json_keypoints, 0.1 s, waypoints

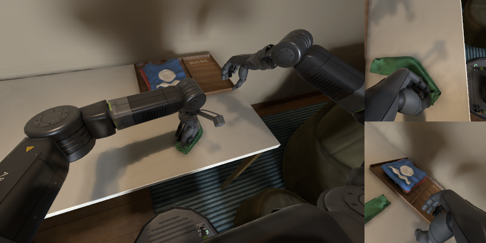R 503 -318 954, 8 9 -99, 97 21 10, 43, tips 15 18 124, 21 76 125, 4 76 125, -13 76 122, -28 79 109. L 369 -99 810, -33 48 -81, -47 66 59, 0, tips 15 -43 122, 21 -57 125, 4 -56 124, -12 -53 122, -27 -55 109. Base. Head -17 49. Camera 109 14 1325, 56 -22 -80, -30 -95 5
{"right": {"points": [493.2, -328.3, 1072.9, 472.1, -324.6, 950.7, 533.7, -311.4, 956.9], "thumb": [15.1, 17.7, 124.2], "index": [21.4, 75.9, 125.2], "middle": [4.1, 76.1, 125.2], "ring": [-13.0, 76.4, 121.6], "little": [-27.6, 78.6, 109.1]}, "left": {"points": [408.9, -156.7, 907.4, 364.2, -92.4, 815.9, 373.5, -105.7, 804.2], "thumb": [15.4, -43.0, 122.4], "index": [21.0, -57.0, 124.9], "middle": [3.9, -55.7, 123.8], "ring": [-12.3, -52.9, 121.9], "little": [-27.5, -54.7, 109.1]}, "base": [0.0, 0.0, 0.000], "head": [-0.301, 0.851]}

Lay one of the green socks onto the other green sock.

{"right": {"points": [493.7, -328.3, 1073.4, 473.1, -324.5, 951.2, 533.8, -312.2, 957.2], "thumb": [15.2, 17.7, 124.2], "index": [21.3, 75.4, 125.2], "middle": [4.1, 75.7, 125.2], "ring": [-12.9, 75.9, 121.6], "little": [-27.6, 78.1, 109.1]}, "left": {"points": [411.7, -159.7, 907.6, 367.3, -95.5, 815.9, 376.7, -108.8, 804.3], "thumb": [16.6, -53.1, 118.1], "index": [20.9, -49.6, 122.5], "middle": [4.3, -55.5, 123.1], "ring": [-12.3, -52.8, 121.9], "little": [-27.4, -54.6, 109.1]}, "base": [-0.1, -0.1, 0.000], "head": [-0.292, 0.848]}
